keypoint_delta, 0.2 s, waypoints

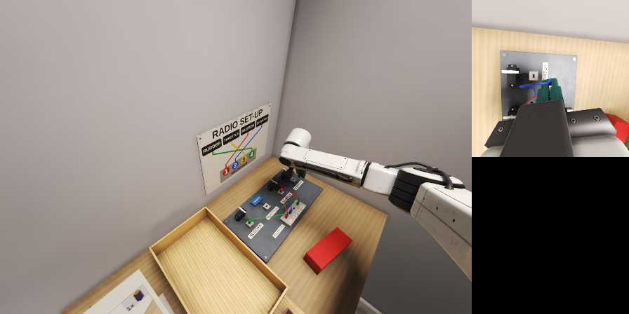R 300 554 585, 34 92 20, 84 -20 -51, 7. Base. Head -45 38. Camera 654, 0 61 79, 100 0 0

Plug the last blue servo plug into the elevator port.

R485514506506489527491498528 B500500500 E501500
